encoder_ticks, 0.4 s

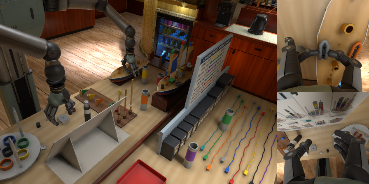R joints 107 26 -127 90 -61 15 -106, 577 -188 1055, 0 -1 -100, -20 -98 1, 64, tips 0 -41 145, 23 40 146, 0 40 146, -23 40 147. L joints 77 71 -109 76 -57 3 90, 461 567 912, 2 -1 -100, -99 12 -2, 19, tips 0 21 129, 23 -85 142, 0 -16 130, -23 -78 145. Torso joints 895. Base. Camera 1211 -658 1726, -38 72 -57, 86 51 7
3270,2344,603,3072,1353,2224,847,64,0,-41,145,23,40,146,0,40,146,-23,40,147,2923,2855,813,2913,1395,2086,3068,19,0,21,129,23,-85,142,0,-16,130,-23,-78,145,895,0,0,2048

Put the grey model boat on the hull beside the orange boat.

3270,2344,603,3073,1353,2224,847,64,0,-41,145,23,40,146,0,41,146,-23,40,147,2915,2848,813,2900,1405,2090,3066,5,0,15,126,23,-89,140,0,-6,124,-23,-78,145,895,0,0,2048
